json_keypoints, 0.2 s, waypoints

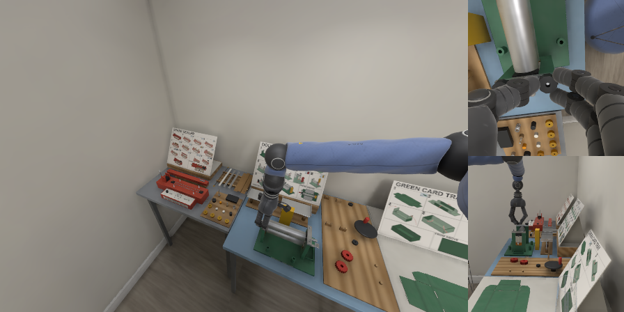R 588 82 176, 0 1 -100, -98 19 1, 14, tips 0 -19 176, 15 18 177, -15 16 177. Base. Camera 138 34 828, 75 35 -56, 42 -91 0
{"arm": {"points": [588.3, 81.4, 296.4, 604.4, 79.0, 176.4, 571.1, 85.4, 176.5], "thumb": [0.0, -19.4, 176.1], "index": [15.2, 17.8, 177.5], "middle": [-15.2, 16.3, 177.4]}, "base": [0.0, 0.0, 0.000]}

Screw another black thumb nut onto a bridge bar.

{"arm": {"points": [587.7, 78.2, 294.4, 594.7, 73.3, 174.3, 578.3, 84.8, 174.5], "thumb": [0.0, -8.7, 172.3], "index": [15.2, 9.2, 173.8], "middle": [-15.2, 10.4, 175.6]}, "base": [-0.1, 0.0, 0.000]}
